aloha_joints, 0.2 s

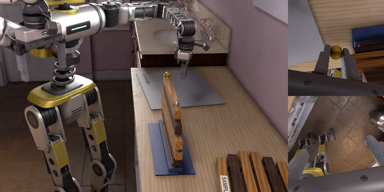R joints -7 123 28 112 -52 94 -147, 336 -322 437, 0 0 -100, 0 -100 0, 110. L joints 81 76 -86 114 -93 87 59, 378 344 209, -1 0 -100, 35 -94 0, 22. Torso joints 473. Base. Camera 1054 -799 778, -55 70 -46, 78 62 1
[1.414, 1.327, -1.493, 1.991, -1.630, 1.523, 1.026, 0.20, -0.120, 2.148, 0.495, 1.948, -0.912, 1.640, -2.559, 1.00, 0.473, 0.000, 0.000, 0.000]

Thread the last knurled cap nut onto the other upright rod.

[1.450, 1.231, -1.460, 1.950, -1.603, 1.587, 1.245, 0.15, -0.120, 2.148, 0.495, 1.947, -0.912, 1.641, -2.559, 1.00, 0.473, 0.000, 0.000, 0.000]
